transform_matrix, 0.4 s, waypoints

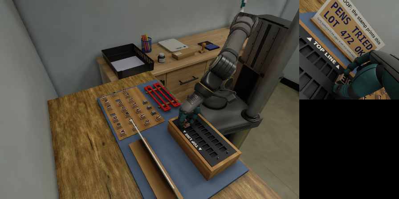R 374 256 96, 4 -1 -100, 98 20 4, 11, tips 19 20 105, 18 58 105, 4 28 69. Base. Camera 601 609 550, -19 -73 -65, -96 27 -1
matrix: -0.198 0.979 0.045 0.374 0.980 0.199 -0.008 0.256 -0.017 0.042 -0.999 0.096; gripper: 0.011; thumb: 0.019 0.020 0.105; index: 0.018 0.058 0.105; middle: 0.004 0.028 0.069
base: 0.000 0.000 0.000

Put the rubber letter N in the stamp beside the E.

matrix: -0.207 0.978 0.038 0.397 0.978 0.207 -0.005 0.236 -0.013 0.036 -0.999 0.115; gripper: 0.010; thumb: 0.018 0.020 0.104; middle: 0.005 0.028 0.069
